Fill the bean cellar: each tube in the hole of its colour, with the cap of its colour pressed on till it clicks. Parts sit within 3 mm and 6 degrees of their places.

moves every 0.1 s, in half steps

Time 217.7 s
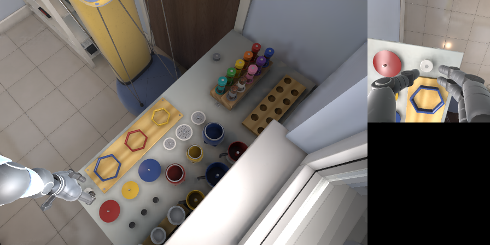C569 R392708264500600500423500564042t500467676i515532678m485531678e307572309

R498506501
hold
hold
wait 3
R502494503
hold
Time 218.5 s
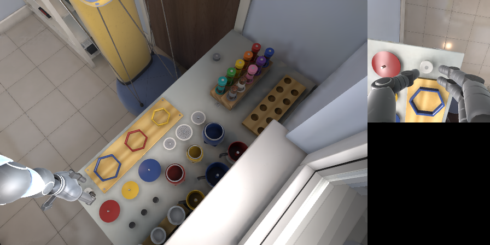C569 R392709264500600500423500564042t500467676i515532678m485531678e307572309

hold
hold
R500498500
R500500496
R500500493
R500500493e509506495
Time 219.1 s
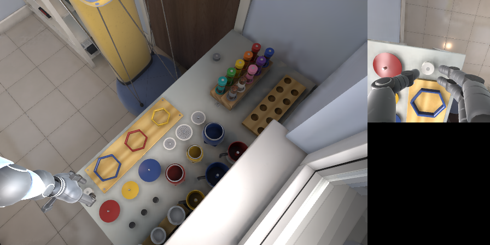C569 R392709263500600500423500564042t500467676i515532678m485531678e308572308

R502500492
R502500492
R501502495
R500506500
R499508503
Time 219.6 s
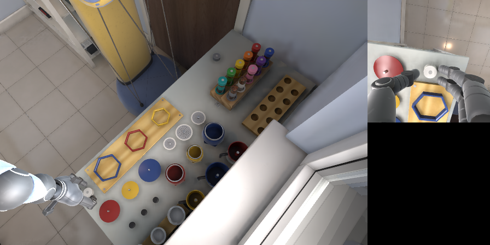C569 R393711261500600500423500564042t500467676i515532678m485531678e309572307

R499508503
R499508503
R500508504
R499506503
R499506503
